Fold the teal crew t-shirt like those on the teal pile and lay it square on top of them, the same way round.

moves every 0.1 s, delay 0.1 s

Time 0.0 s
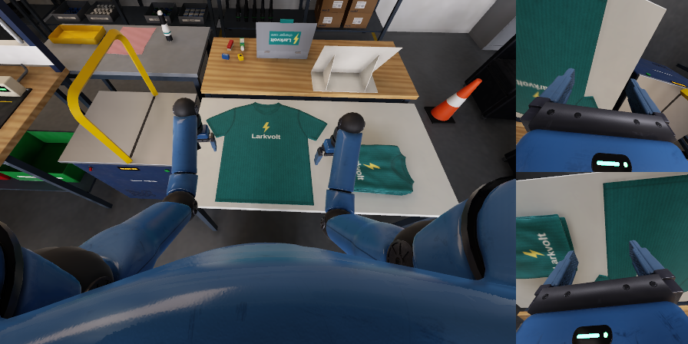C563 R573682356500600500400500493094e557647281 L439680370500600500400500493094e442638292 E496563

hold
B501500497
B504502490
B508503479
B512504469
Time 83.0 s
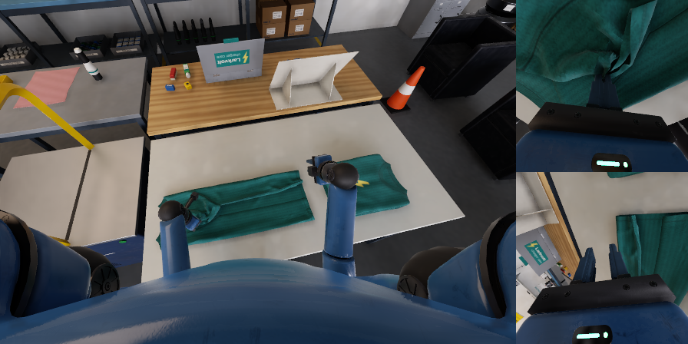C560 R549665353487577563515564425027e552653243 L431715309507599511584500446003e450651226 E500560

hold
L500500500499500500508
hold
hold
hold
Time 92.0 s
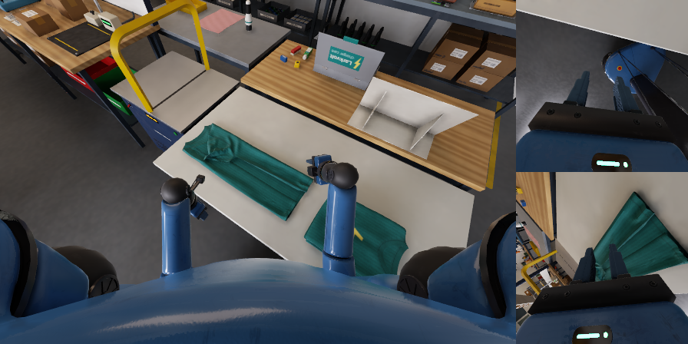C560 R549665353487577563515564425027e552653244 L441687311503600505584500445045e445652233 E500560

B491473532
B492477527
B494481522
B495485517
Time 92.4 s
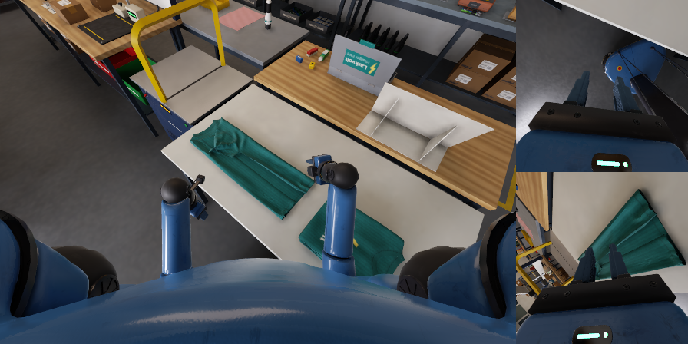C560 R549665353487577563515564425027e551653244 L441687311503600505584500445045e445652233 E500560

B496490512
B498494506
hold
hold
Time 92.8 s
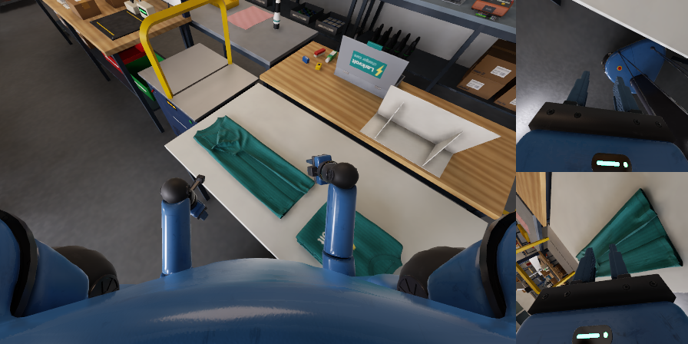C560 R549665353487577563515564425027e551653244 L441687311503600505584500445045e445652233 E500560

hold
hold
hold
hold
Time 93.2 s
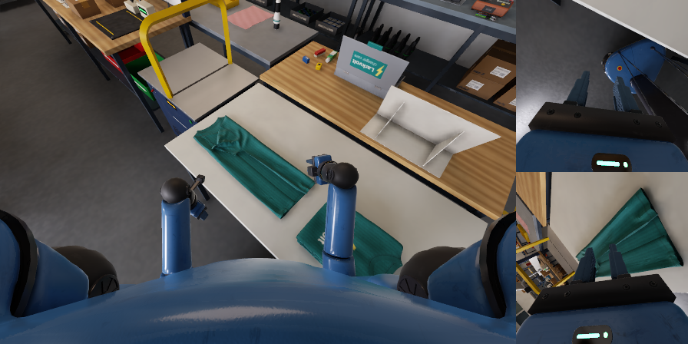C560 R549665353487577563515564425027e552653243 L442687311503600505584500445045e446652232 E500560

R501501500499499500517 L501499500501506499500
L502500501502512499500
R501502501499498499500 L503500501503515499500
R501502501498498498500 L505500501503515498500
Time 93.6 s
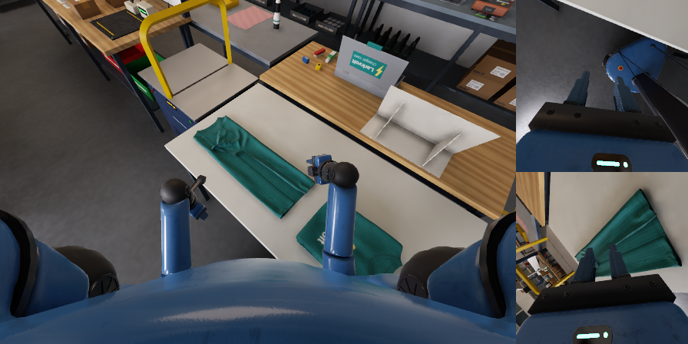C560 R549665353486577562516563424027e552653244 L442687312504600506579500438045e445652232 E500560

R501502500498498499500 L507500501503515498500
R502502500498498499500 L508500501503515499500
R502503501498498499500 L509499501503515500500
R502503501498498499500 L510499501503516500500
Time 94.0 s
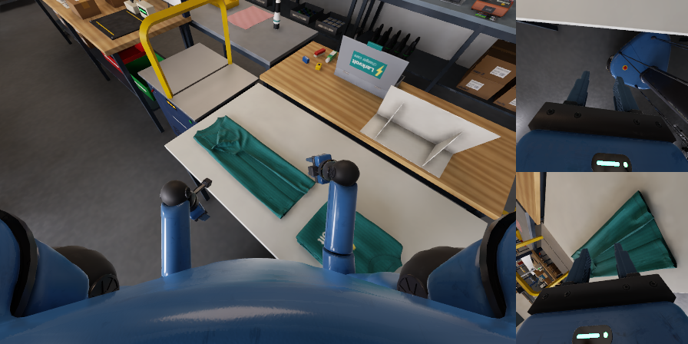C560 R550666353486579559520561423044e552653246 L445687312508599509562502422045e445652230 E500560

R502503501498497499500 L511500502503516499500
R501503501498497499500 L513500502503516499500
R501503501497497498500 L514500502503516500500
R502504500497497498500 L514499502504516500500
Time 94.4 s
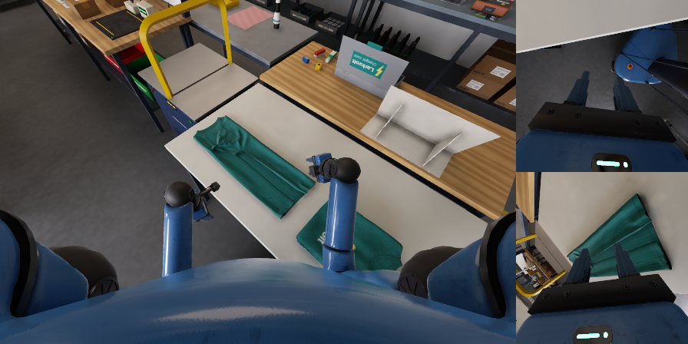C560 R551668354485581556524558422044e552653248 L450687313511599511541506409045e445652229 E500560

R502504501497497499500 L515499502504516500500
R502504501497497499500 L517499502503517500500
R503503501498497498500 L517500502503517501500
R503504501498497498500 L518500503504516501500
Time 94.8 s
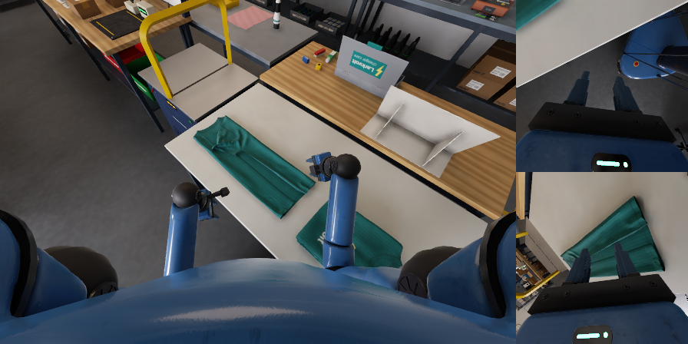C560 R552670354484584551529554421044e553653251 L457687314514598513516511402045e443652229 E500560

R502504501497497498500 L519500502504517501500
R502504501497497499500 L519499502503517501500
R502504501497497499500 L519499503503517501500
R503504501497497498500 L520500503504517501500
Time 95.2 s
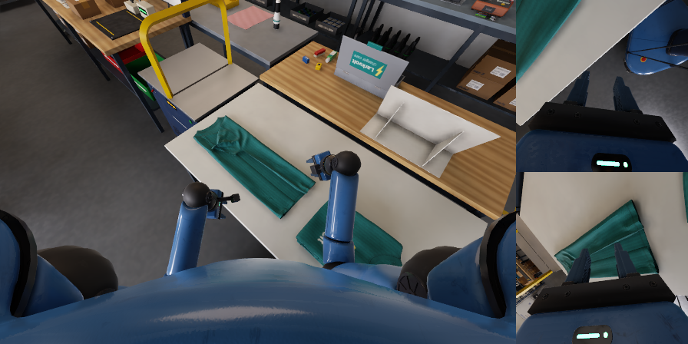C560 R553672354484587547534550420044e553653254 L465687315515598515490517402045e441652231 E500560

R503504501497496498500 L520500503504517502500
R502504501496496498500 L521499502504517502500
R502504501496497498500 L521499502503517502500
R502504501497497498500 L521499503503517503500
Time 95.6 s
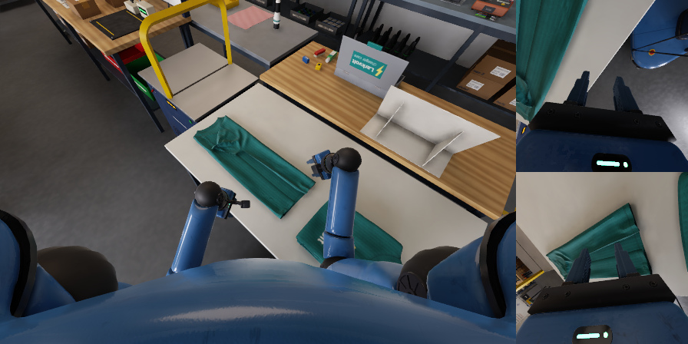C560 R554674355484589542540544420044e554653258 L474686316517597517464522409045e440652234 E500560

R503504500497496498500 L521499503504517503500
R503504501497496498500 L521500502504517502500
R503504501497497499500 L521500503503517503500
R503504501497497499500 L521499503503517503500
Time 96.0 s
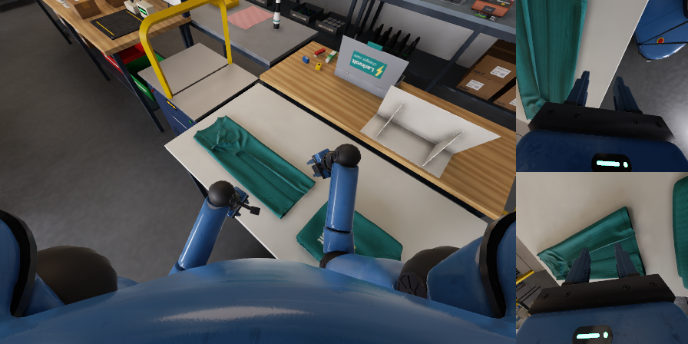C560 R555676355485592537546539420044e554652261 L484686317517597518441524423045e440653238 E500560

R503505501497496498500 L521499502503517503500
R502504501497496498500 L521500503503517504500
R502504501497497498500 L521500503503517504500
R503504501496497498500 L521499502503517503500
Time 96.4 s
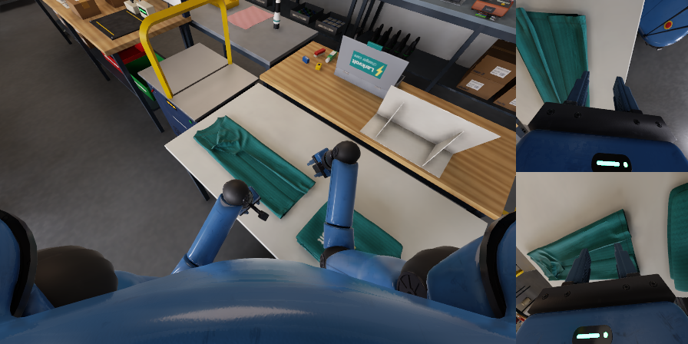C560 R556678356485594531551534421044e555652264 L493686318515597518421523443045e443653244 E500560

R503504501497496498500 L520499502502517504500
R503504500497496498500 L519500502502517504500
R502504500497497498500 L519499502503517504500
R502504501497497499500 L519499502503516504500
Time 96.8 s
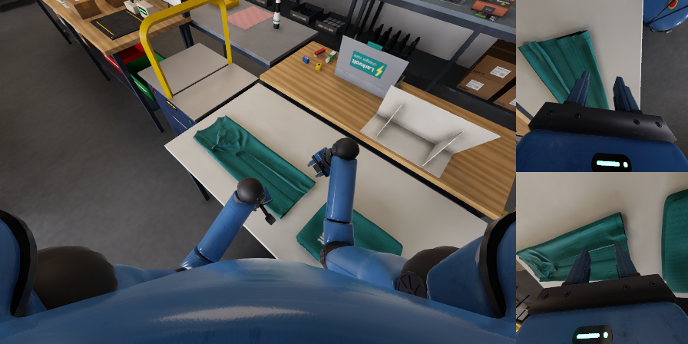C560 R557680356486596526556529422044e555651267 L502686319514597518408519467045e447653249 E500560

R503503501497497499500 L518500502502516504500
R503503501497497498500 L517500502502516504500
R502504501497497498500 L517499502502517504500
R502503501497497499500 L516499502502516505500
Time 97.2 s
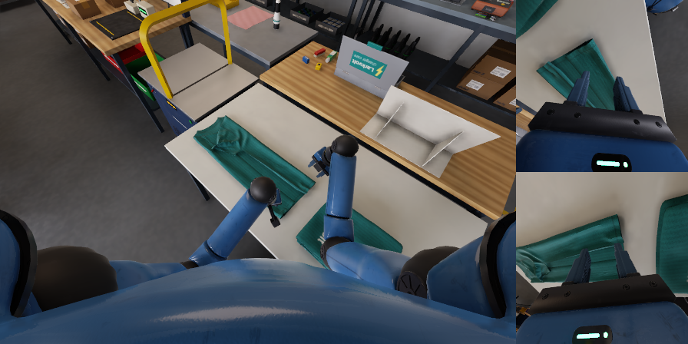C560 R559681357488597521560524424044e555650270 L510686320512598518401514492045e451653254 E500560

R502503501498497499500 L514500502501516505500
R502503501498497498500 L514500502501516504500
R502503500497497498500 L513499501502516504500
R502503500497497499500 L512499501502515505500
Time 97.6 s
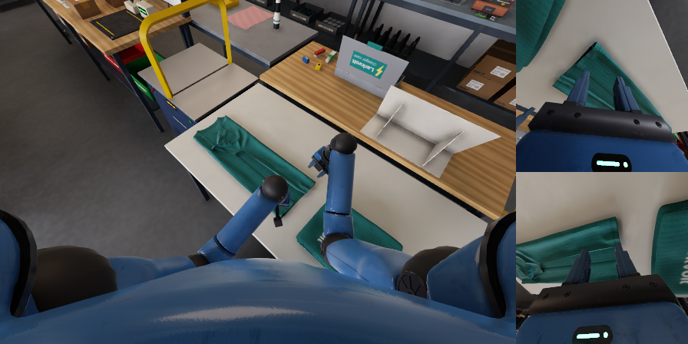C560 R560683357489598516564519426044e556649272 L517686321510598517402507517045e456652258 E500560

R502503501498497499500 L510500501501515505500
R502503501498498499500 L510500502501515504500
R502502500498498499500 L508500501501515504500
R502502500498498499500 L507499500500515504500
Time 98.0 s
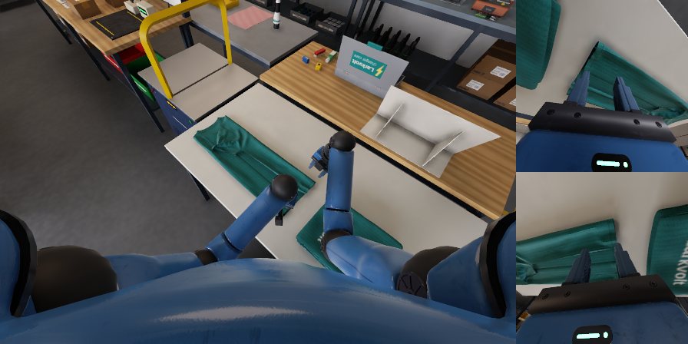C560 R560685358490599512568515428044e556649274 L522686322507598518408499540045e461651261 E500560

R502502500498498499500 L506499500500515505500
R501502501499498499500 L504500500501514505500
R501502501499498499500 L503500501501514504500
R501501500499498499500 L502500500500513504500
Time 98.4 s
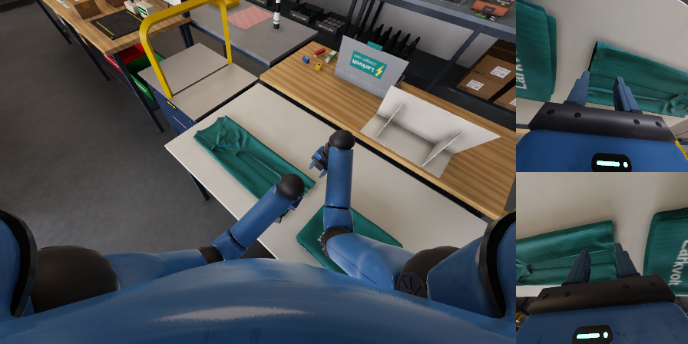C560 R561686358491599509570513430044e556648276 L525686322503598517420492560045e464650262 E500560

R501500500499499499500 L500499500500508502500
R500500500
L500500500500500500500
hold
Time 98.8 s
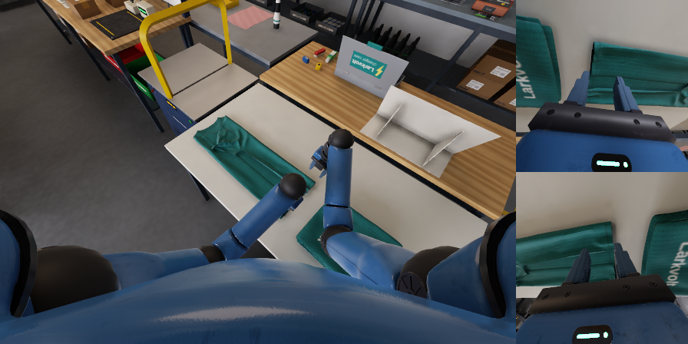C560 R562686358492599507571511431044e556648277 L525686322502598517429490569045e464649263 E500560

hold
R500504500e500504500 L500504499e500504500
R500512500e500512500 L500511499e500512500
R500519499e500519500 L500519500e500519500
